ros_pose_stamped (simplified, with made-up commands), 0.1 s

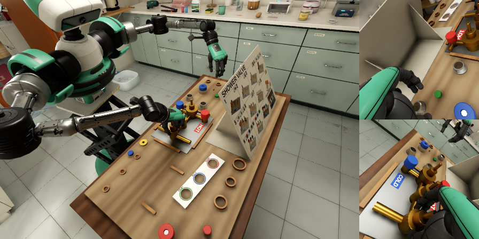R 499 -99 72, 0 0 -100, 32 95 0, 36, tips 15 21 124, 24 72 125, 6 72 126, -10 40 59, -21 39 53. L 596 272 144, 0 0 -100, -70 71 0, 47, tips 15 -15 124, 23 -77 125, 6 -78 125, -10 -40 66, -21 -39 59. Base. Camera 737 -546 604, -30 66 -69, 94 34 -8
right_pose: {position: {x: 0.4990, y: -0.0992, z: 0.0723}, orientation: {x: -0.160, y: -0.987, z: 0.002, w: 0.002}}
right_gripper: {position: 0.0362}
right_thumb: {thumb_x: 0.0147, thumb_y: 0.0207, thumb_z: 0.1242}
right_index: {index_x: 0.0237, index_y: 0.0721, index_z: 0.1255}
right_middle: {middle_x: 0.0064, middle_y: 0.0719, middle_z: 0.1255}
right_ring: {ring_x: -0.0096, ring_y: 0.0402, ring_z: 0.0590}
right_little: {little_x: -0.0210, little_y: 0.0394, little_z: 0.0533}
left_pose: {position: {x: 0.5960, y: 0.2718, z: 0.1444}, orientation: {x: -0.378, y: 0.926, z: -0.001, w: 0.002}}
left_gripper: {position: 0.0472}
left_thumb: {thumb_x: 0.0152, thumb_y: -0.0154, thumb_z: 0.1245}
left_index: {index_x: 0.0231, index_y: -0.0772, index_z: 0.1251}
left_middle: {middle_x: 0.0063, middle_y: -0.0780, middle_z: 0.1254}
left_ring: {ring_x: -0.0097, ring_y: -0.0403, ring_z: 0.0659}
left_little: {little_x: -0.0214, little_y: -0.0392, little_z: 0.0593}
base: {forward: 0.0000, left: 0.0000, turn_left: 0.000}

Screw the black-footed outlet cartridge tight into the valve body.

right_pose: {position: {x: 0.4983, y: -0.0988, z: 0.0718}, orientation: {x: -0.317, y: -0.949, z: 0.002, w: 0.002}}
right_gripper: {position: 0.0217}
right_thumb: {thumb_x: 0.0182, thumb_y: 0.0495, thumb_z: 0.1153}
right_index: {index_x: 0.0218, index_y: 0.0563, index_z: 0.1214}
right_middle: {middle_x: 0.0060, middle_y: 0.0562, middle_z: 0.1204}
right_ring: {ring_x: -0.0096, ring_y: 0.0410, ring_z: 0.0573}
right_little: {little_x: -0.0206, little_y: 0.0401, little_z: 0.0523}
left_pose: {position: {x: 0.5961, y: 0.2718, z: 0.1438}, orientation: {x: -0.378, y: 0.926, z: 0.000, w: 0.002}}
left_thumb: {thumb_x: 0.0157, thumb_y: -0.0155, thumb_z: 0.1245}
left_index: {index_x: 0.0231, index_y: -0.0773, index_z: 0.1251}
left_middle: {middle_x: 0.0063, middle_y: -0.0781, middle_z: 0.1254}
left_ring: {ring_x: -0.0098, ring_y: -0.0402, ring_z: 0.0656}
left_little: {little_x: -0.0210, little_y: -0.0391, little_z: 0.0589}
base: {forward: 0.0000, left: -0.0001, turn_left: -0.001}
